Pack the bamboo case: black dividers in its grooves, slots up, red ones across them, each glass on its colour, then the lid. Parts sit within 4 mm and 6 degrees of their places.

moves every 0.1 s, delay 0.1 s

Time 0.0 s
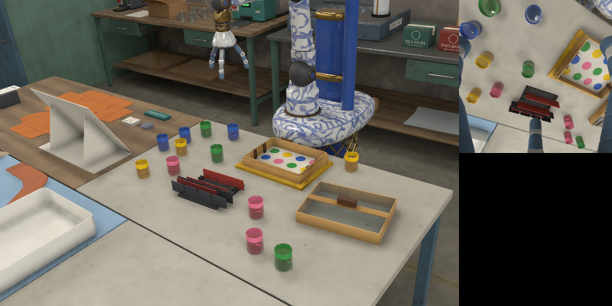C529 R488641684500600500574500433142t500418647i571541647m429541647e561579719

hold
R500498500
R500492500e500492500
R500484500e500483500
R500478500e500479500
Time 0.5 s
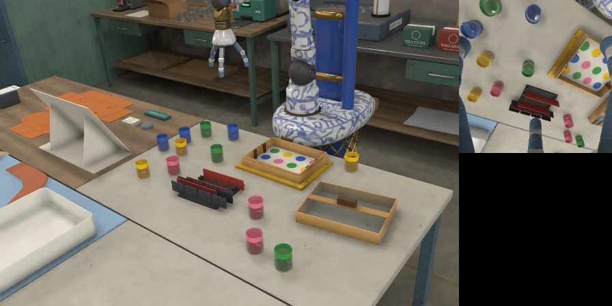C529 R488639683500600500574500433142t500418647i571541647m429541647e561578719

R500474500e500480500
R500476500e500480500
R500479500e500480500
R500481500e500480500
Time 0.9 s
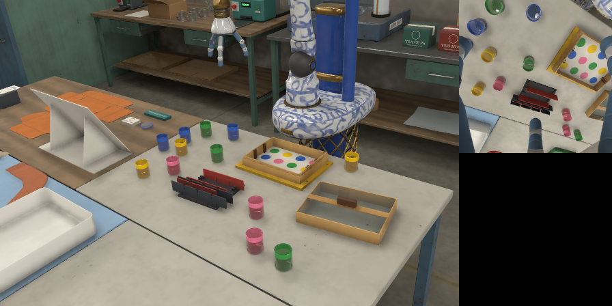C529 R488627684501600500574500433142t500418647i571541647m429541647e561566719

R500481500e500480500
R500481500e500480500
R500480500e500480500
R500483500e500480500
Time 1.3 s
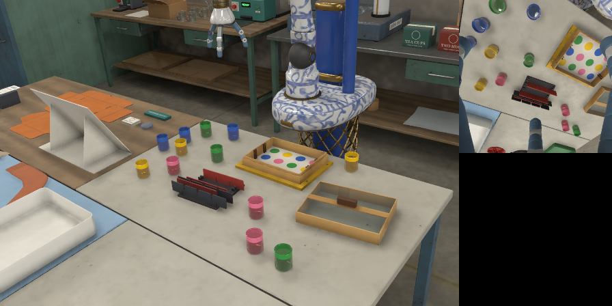C529 R488618684501600500574500433142t500418647i571541647m429541647e561557719

R500490500e500483500
hold
hold
hold
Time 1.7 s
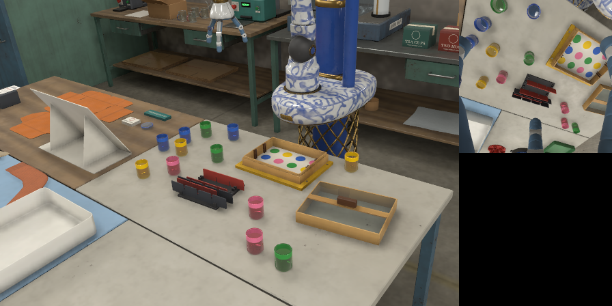C529 R488616684501600500574500433142t500418647i571541647m429541647e561553719

hold
hold
B502502500
B510508500
B521517500
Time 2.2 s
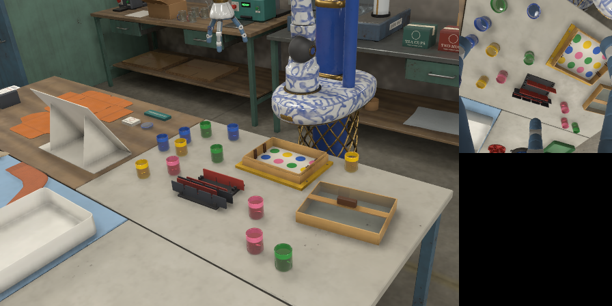C529 R488616682500600500574499433142t500418647i571541647m429541647e561553717

B528522500
B527522500
B521517500
B510509500
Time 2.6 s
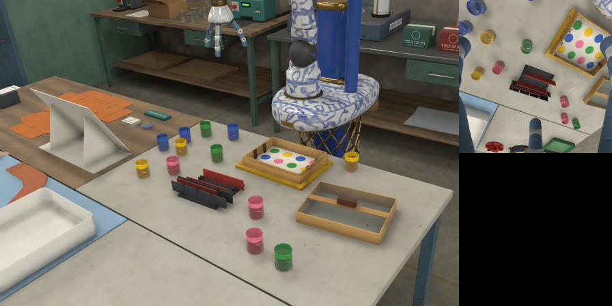C529 R488616666501600500574500433142t500418647i571541647m429541647e561553702

hold
hold
hold
hold
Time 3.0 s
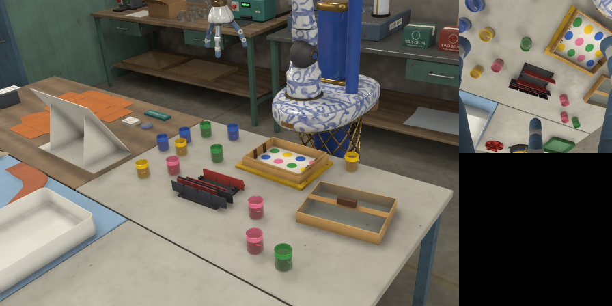C529 R488616666501600500574500433142t500418647i571541647m429541647e561553701

hold
hold
R500508488500503501500t500504500i496498500m504498500
R499517475499506502500t500510500i492495500m508495500
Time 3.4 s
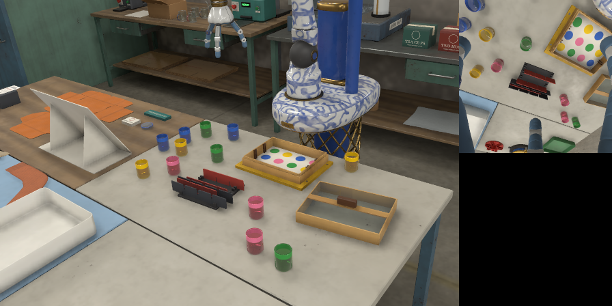C529 R488617664500600500573500432142t500419647i570540647m430540647e560553701

R498523466499508504500t500512500i490494500m510494500
R499527461499509504500t500510500i491495500m509495500
R499528459498510504500t500507500i491495500m509495500
R499529458498510505500t500505500i491495500m509495500
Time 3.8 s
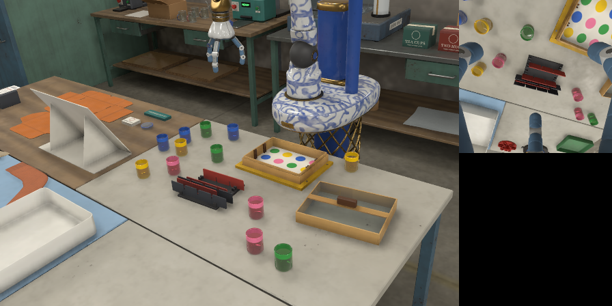C529 R486629648495600499563503422118t500433647i558533647m442533647e556554694

R499530459499510505500t500505500i491495500m509495500
R499531459499510505500t500506500i491495500m509495500
R499531458498510505500t500507500i491495500m509495500
R499531459499511505500t500508500i491494500m509495500
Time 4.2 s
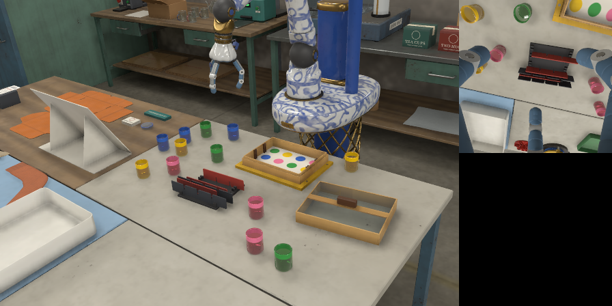C529 R485641632488599501551507414099t500439647i548528647m452528647e551555686

R499531459499511505500t500508500i490494500m510494500
R499532459499511506500t500508500i490494500m510494500
R500532460500511506500t500508500i489494500m510494500
R500532460500511505500t500508500i489494500m511494500
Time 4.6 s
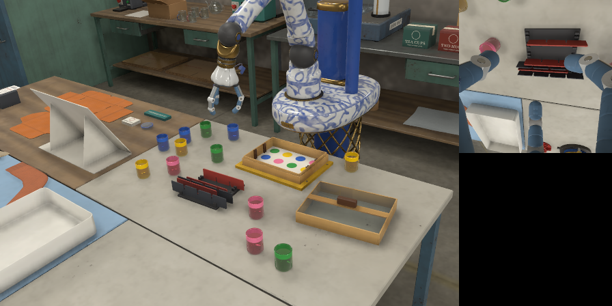C529 R484655614481598504535510407075t500449647i537521647m463521647e546561671

R500533460500511505500t500511500i489494500m511494500
R500534461500511506500t500512499i495497499m505497499
R502534461500511506500t500513499i495497499m505497499
R502535462501512505500t500512500
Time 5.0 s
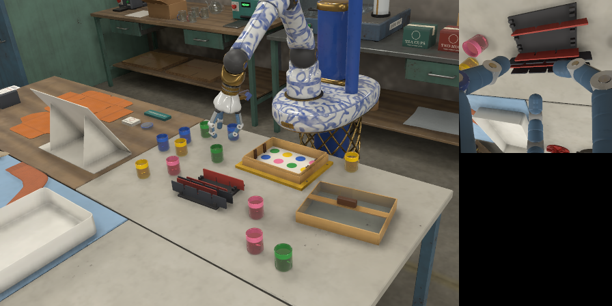C529 R483672595474596510516514402049t500464646i526515646m474515646e543575648

R502535463501512505500t500505499i490494497m510494497
R503536464501511505500t500501500i499500500m501499500
R503537466501511505500t500502500i499500500m501499500
R503537468501510505500t500511497i491495496m509495496
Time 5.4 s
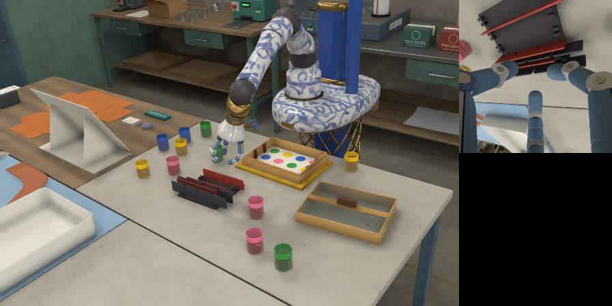C529 R484686581471594517499518402037t500469646i521512645m479512645e542590635

R503531475501508504500t500501500i502501501m498501501
R502522483501505502500t500499501
R501511492500502501500i507504503
Rm497502501
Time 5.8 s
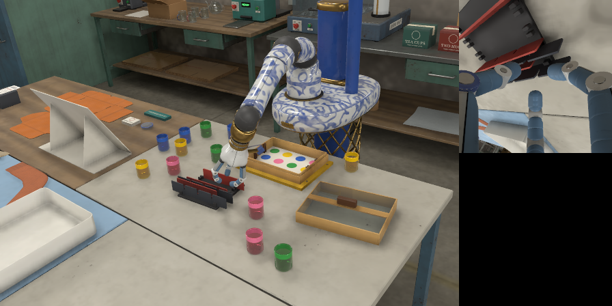C529 R485698572469592523487520403037t500472646i522513646m478513646e541610625

hold
hold
hold
R500500500
R501505500
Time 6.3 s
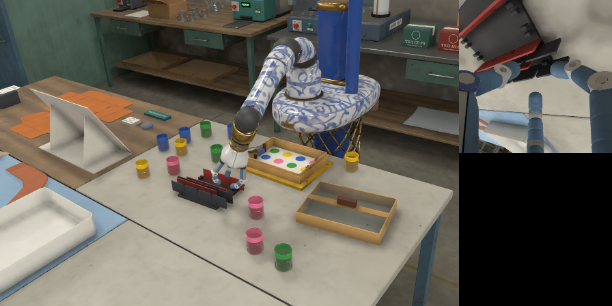C529 R485698571468592523487519403040t500472647i524514647m476514647e541611624

R502513500501500500500
R502516499
R501513499501500500500
R501511500
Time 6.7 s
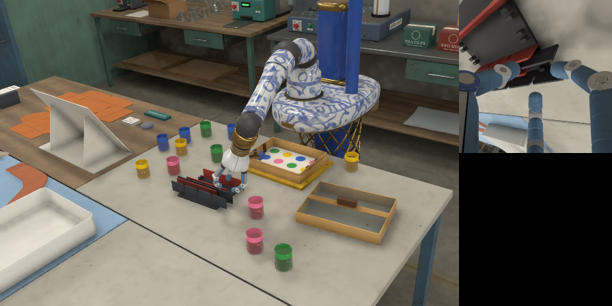C529 R485703571468592524487521403040t500472647i524514647m476514647e541616623

R500510501
R500508500
R500505500
R499503501
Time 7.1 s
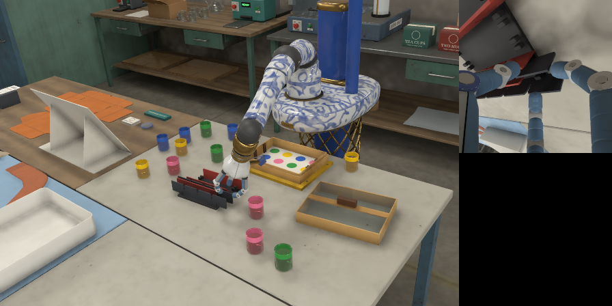C529 R485707571468592524487521403040t500472647i524514647m476514647e540618622

R498501502
R495500503
R492499505
R489499507
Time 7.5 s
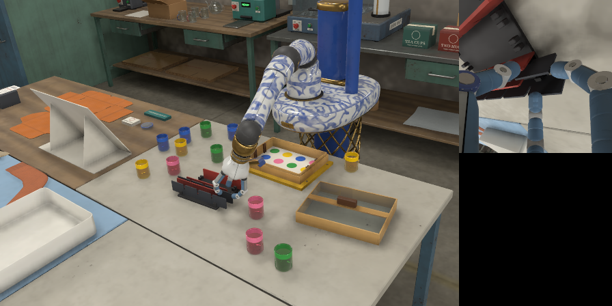C529 R484708572468592524488521403040t500472647i524514647m476514647e539617623

R487500509
R486500509
R486499509
R487500509
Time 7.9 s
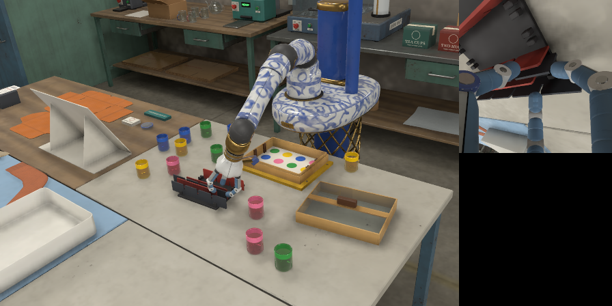C529 R478708576468592524488521403040t500472647i524514647m476514647e537616624

R489500508
R492500506
R494499504
R496499502
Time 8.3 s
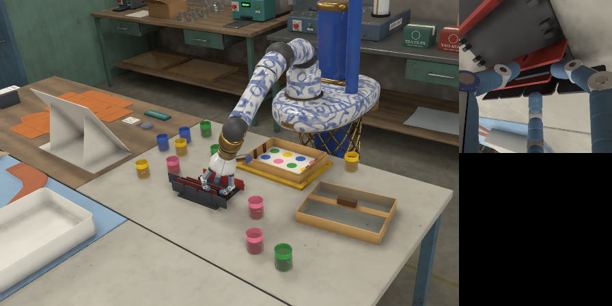C529 R474708579468592524488521403040t500472647i524514647m476514647e535615625

hold
R501499500
R502498499
R502498498
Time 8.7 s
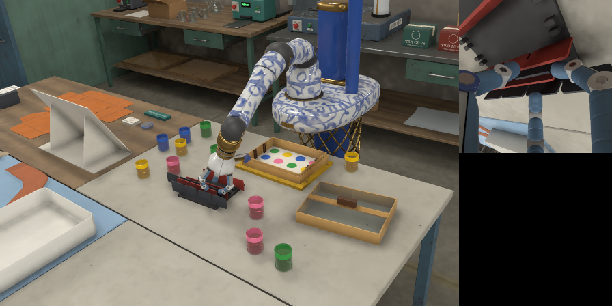C529 R474707580468592524488521403040t500472647i524514647m476514647e535614625

hold
R501500500
hold
hold
R498485502499501499500
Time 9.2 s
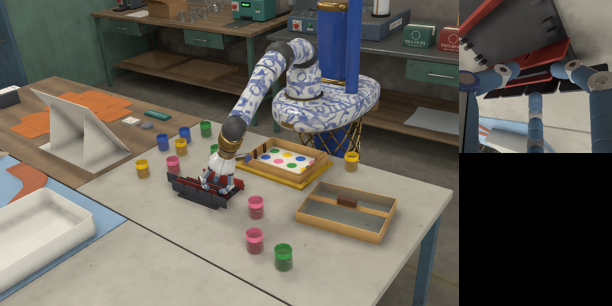C529 R474707579468592524487521403040t500472647i524514647m476514647e535614625

R493472506499503498500t500503500i497498500m502499500
R481477519497508496500t500509500i492495500m507496500e488482511
R468489529494512493500t500503499i496497499m504498499e476486515
R461495532493514491500t500512495i485491493m515491493
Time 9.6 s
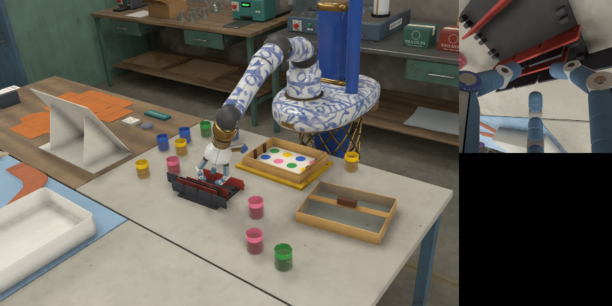C529 R471699583473593523482519403034t500475647i521513647m478513647e532608628

R460498531492515491500t500504500i497498500m503498500
R459500528492515493500t500502501i498499501
R458503526492515493500t500500502m498501503
R457508524491515493500t500507497i490495495m509495496
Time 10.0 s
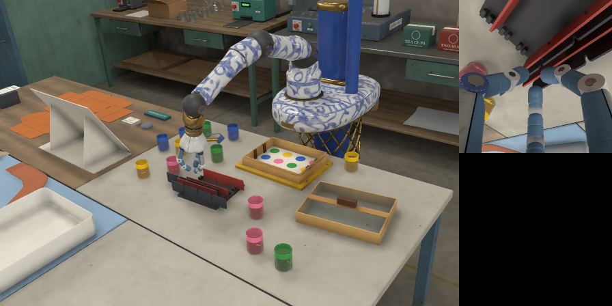C529 R452698598490598515460510409019t500482646i515508646m485509646e513609640

R457512522491514495500t500501501i500500501m501500501
R465510517492511496500t500504498i494497497m506497497
R475506511494508497500t500497502i505503503m496502503
R486502506
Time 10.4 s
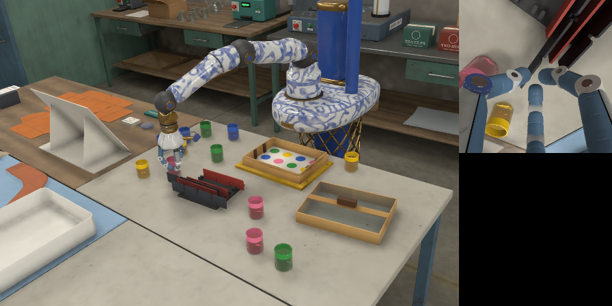C529 R437702607499600504445503417011t500485646i511506645m489507645e502617648

Rm496502502
hold
hold
R501507499499500500500
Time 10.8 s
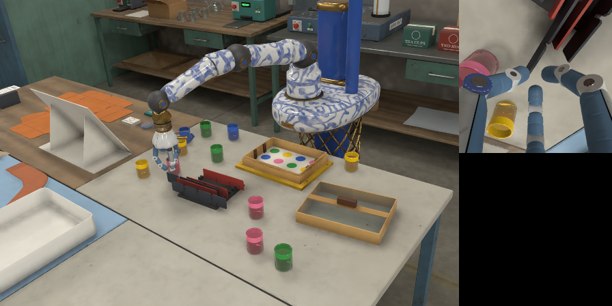C529 R433703608500600501442501419017t500483647i514509647m486508647e500621650

R502514499t500503500i498498500m503499500
R501515499t500505500i496497500m504498500
R500513499t500505500i495497500m504497500
R500509500t500505500i495497500m504497500
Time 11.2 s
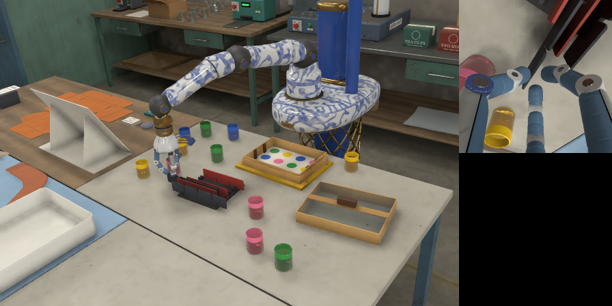C529 R434708608501600501442501419012t500487647i512507647m488507647e499624650

R501506501t500505500i495497500m505497500
Rt500500499i495497500m505497500
Rt500499499i500500499m503498499
Rt500512494i487492491m513492491
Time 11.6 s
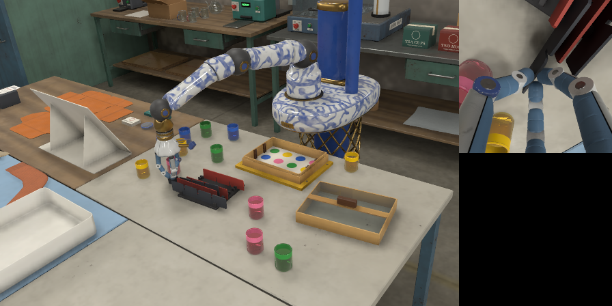C529 R434711608501600501442501419004t500488647i508505648m492505648e499624650

Rt500524487i476485480m523486481
Rt500530481i469481471m530482472
Rt500527481m528481473
hold
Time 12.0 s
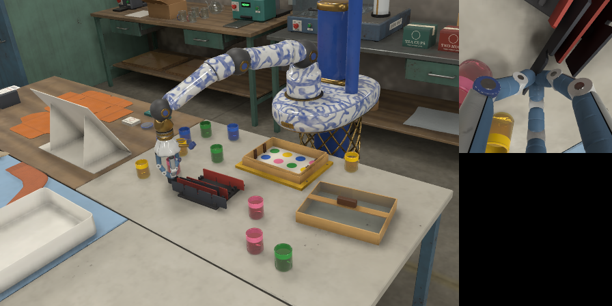C529 R434711608501600501442501419000t500492646i505505645m495505645e499624650

Rt500526482m529481472
R500498500
R500490500
R500480500
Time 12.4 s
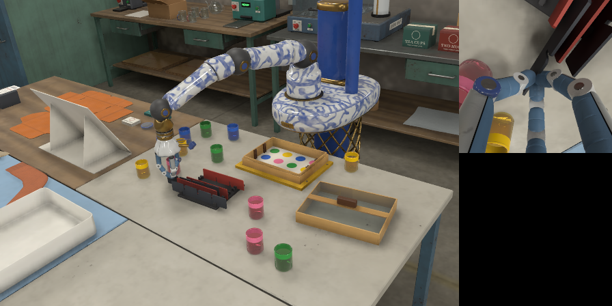C529 R434710608501600501442501419000t500492646i505505645m495505645e499623650

R500472500
R502470501
R513472505
R526476511500501501500
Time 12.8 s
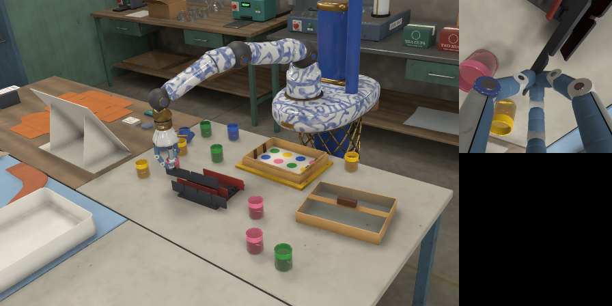C529 R435698608500600500442501419000t500492646i505505645m495505645e502612650

R539485517501501501500
R547495521501501500500
R550499522501501500500
R550500522502502500500
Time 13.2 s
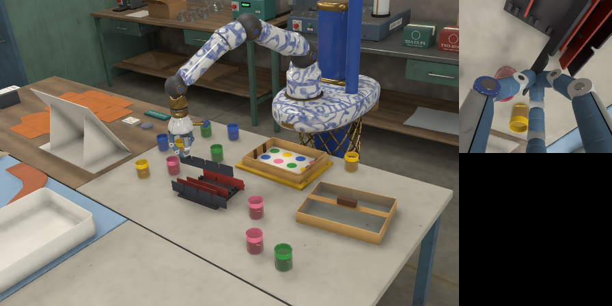C529 R453693615498600501440499420000t500492646i505505645m495505645e516588653

R550501522
R551501522501501500500
R551500522501501500500
R551500522502502500500
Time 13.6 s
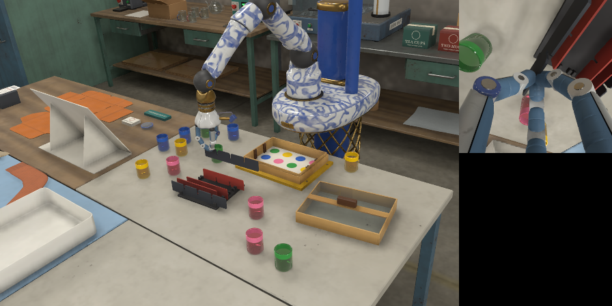C529 R476693624497600502439499421000t500492646i505505645m495505645e529574658

R550501521
R550502522502501500500
R550503522
R548503520501501500500
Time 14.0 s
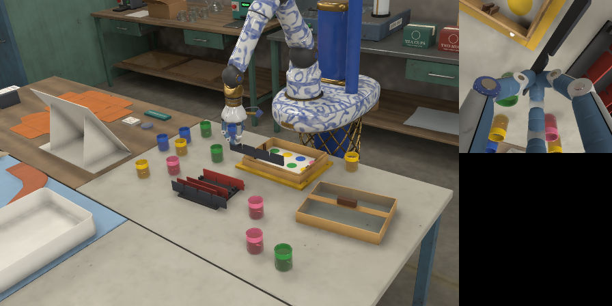C529 R498693633496600503437500422000t500492646i505505645m495505645e541566663

R539504517501502500500
R528505513
R514503506
R504501502
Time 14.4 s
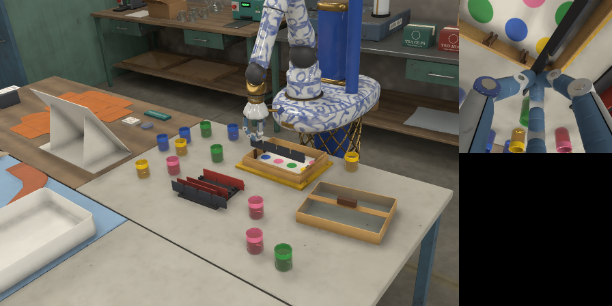C529 R514695640495600504436500423000t500492646i505505645m495505645e548563665

hold
hold
R502500500502500501500
R504500501503501502500
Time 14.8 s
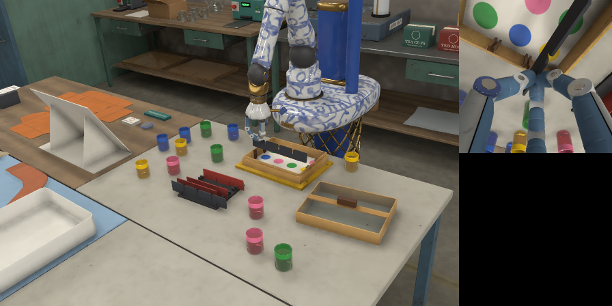C529 R515695640495600506436501423000t500492646i505505645m495505645e548563665

R504500500502501502500
R501502500
R501507499
R503513498
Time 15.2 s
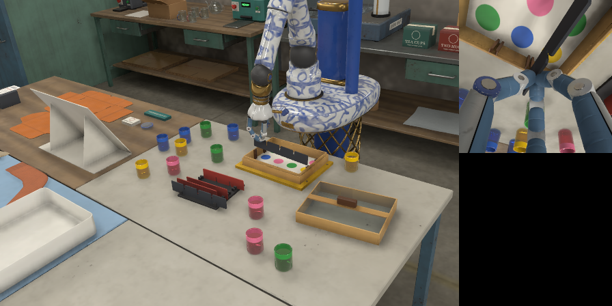C529 R516696640493599508435501424000t500492646i505505645m495505645e550563664

R501515499498500498500
R499516501497500497500
R498518502497500497500i470481472
R498520501498500497500
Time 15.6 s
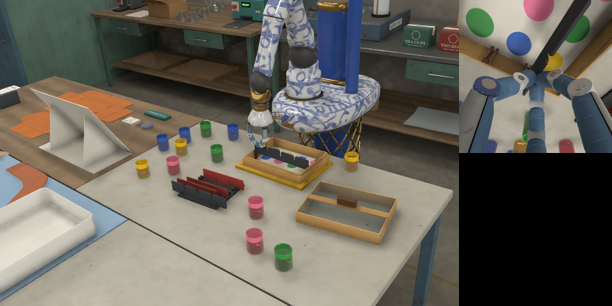C529 R516704640496600505435501424000t500492646i505505645m495505645e543567659

R499515501
R500509501
R500503500
hold
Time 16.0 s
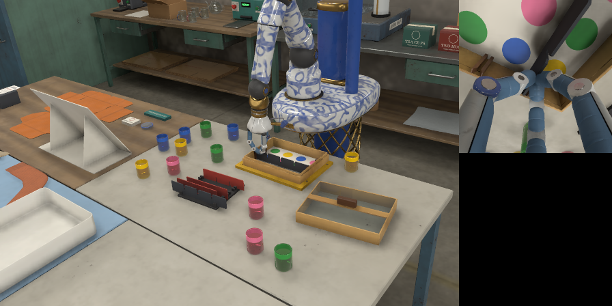C529 R516709640498600504435502424000t500492646i505505645m495505645e539570657

hold
R500500500
Rt500520487i476485480m523485480
R500501500t500507497i491494495m509494495
Rt500499500i501500500m499500500
R500501500t500499500i501501500m499501500
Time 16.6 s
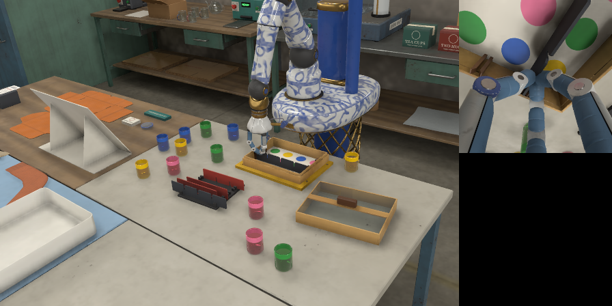C529 R515709640498600504435501424001t500490647i506505646m494505646e539570657

Rt500499499i501501499m499501499
Rt500499499i501501499m499501499
Rt500497499i502501499m498501499
Rm498501500
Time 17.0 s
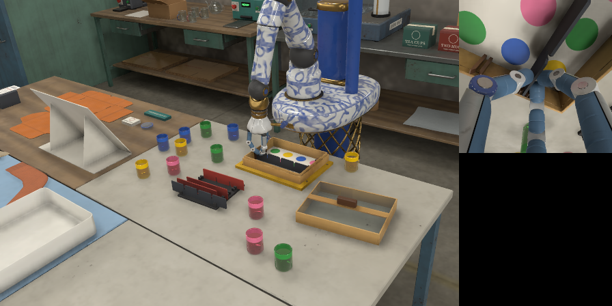C529 R515710640498600504435501424006t500488646i508507645m492507645e538571656

R500499500t500498500
Rt500499501i503500501m497500501
R500493500i503500501m497500501
R499481498i503500501m497500501
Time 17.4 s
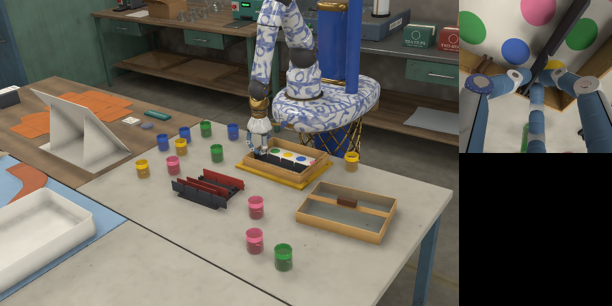C529 R515708640498600504435501424010t500486646i510507646m490507646e539570657

R495476490t500496500i505502501m495502501
R486482474500499500500e508499498
R480490461500498500500
R478496457
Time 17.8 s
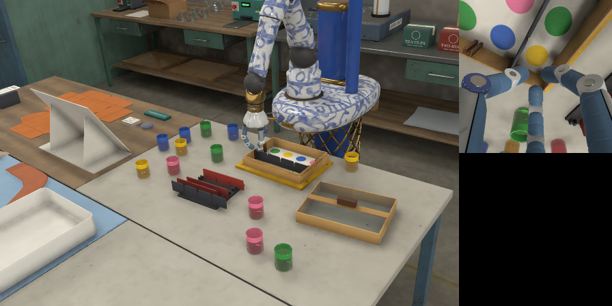C529 R510700629498600503436501423019t500482646i515509647m485509647e542569657

R477499457499499499500
R477501456499498499500
R477501456
R477501456499499500500
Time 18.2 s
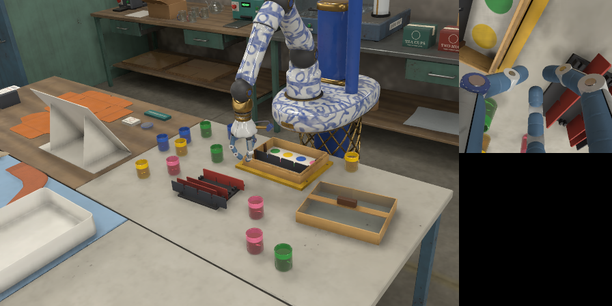C529 R499701610499600504438502422020t500482646i515509647m485509647e537578648

R477501457499498500500
R477501457
R477500456498499500500
R477500456498498500500
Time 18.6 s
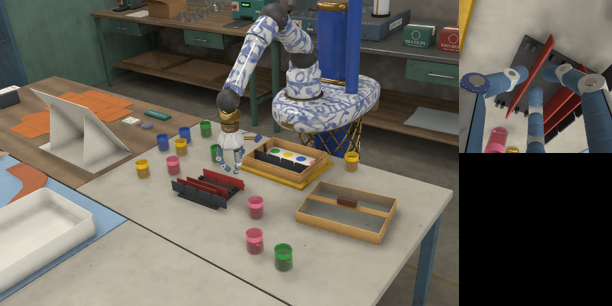C529 R488701591500600503440502420020t500482646i515509647m485509647e531591640

R477502457
R477504457499499500500
R479505461498499500500
R484505470
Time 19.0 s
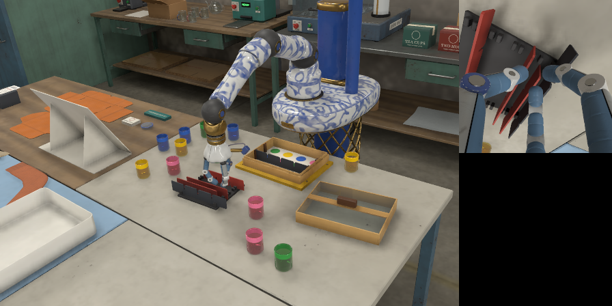C529 R478702575501600503441502419020t500482646i515509647m485509647e525606634

R490503481
hold
hold
R500500500
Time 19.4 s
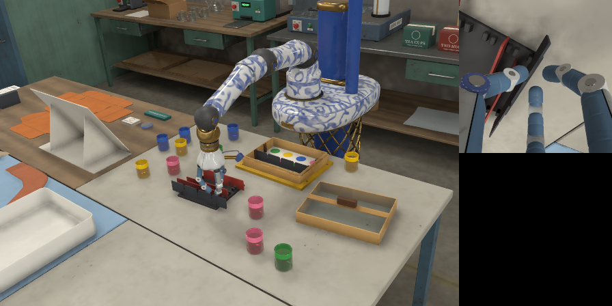C529 R475703568500600501442501419020t500482646i515509647m485509647e521620631

R500500499500499500500
hold
hold
R499507501
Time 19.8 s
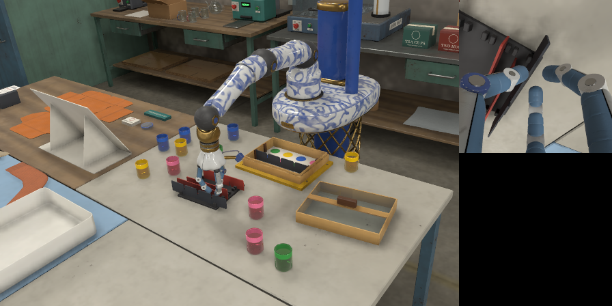C529 R475703568500600501442501418020t500482646i515509647m485509647e521621631

R499513501t500502501i498498500m503498500
R500515500t500504501i496497500m505497500
R500513500499500500500t500505500i496497500
R500509500t500506500i495498500m505497500
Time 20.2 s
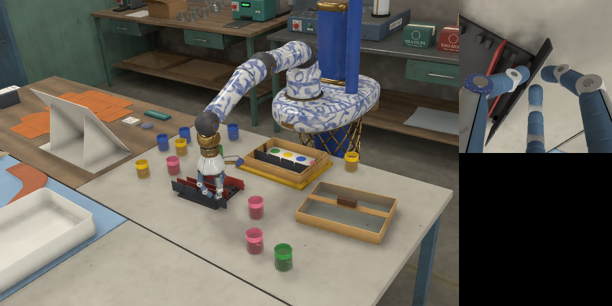C529 R474709568500600501442501418012t500485647i512507647m488507647e520624630

R500506500t500506500i495498500m505497500
Rt500505500i495498500m505497500
Rt500500499i495497499m501499499
Ri495496499
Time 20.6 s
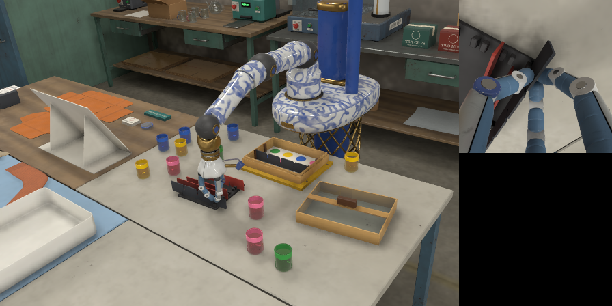C529 R474711568500600501442501418004t500489648i508506647m492506648e520625630

Rt500513494i488492492m514491491
Rt500524487i478486482m526485481
Rt500531480i470482471m533480470
Rt500528480i470481470
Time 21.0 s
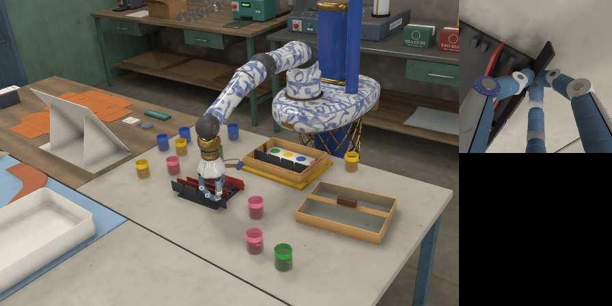C529 R474711568500600501442501418000t500491646i505504646m495504646e520625630

hold
R500498500m531481471
R500489500t500527481
R500479500
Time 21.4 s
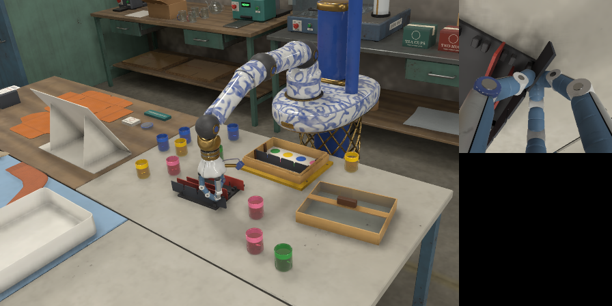C529 R474710568500600501442501418000t500492646i505504646m495504646e520624630

R500473501
R502470502
R510473507501501500500
R521480515
